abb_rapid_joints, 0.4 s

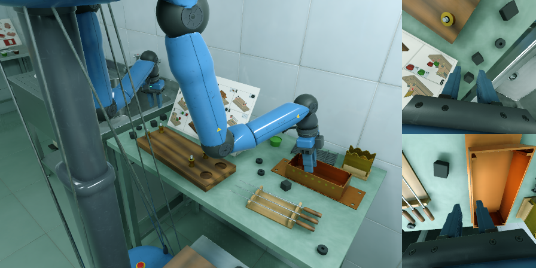R joints 24 9 97 -13 -98 57, 462 -439 99, 3 -25 -97, 99 12 0, 30. L joints 14 -5 120 -1 -109 8, 402 300 130, 10 4 -99, -38 92 0, 33. Torso joints 830. Base. Camera -388 -679 704, 65 57 -51, 66 -75 0
T_ROB_R: MoveAbsJ [24.0,9.2,96.9,-12.8,-98.2,56.7], vmax, fine, tool0;
T_ROB_R: g_MoveTo 29.9;
T_ROB_L: MoveAbsJ [14.2,-4.8,120.1,-0.9,-109.2,7.9], vmax, fine, tool0;
T_ROB_L: g_MoveTo 33.1;
Set_torso [830.4];
Set_base [0.0,0.0,0.0];

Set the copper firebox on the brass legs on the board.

T_ROB_R: MoveAbsJ [24.7,12.6,92.3,-13.5,-98.3,62.5], vmax, fine, tool0;
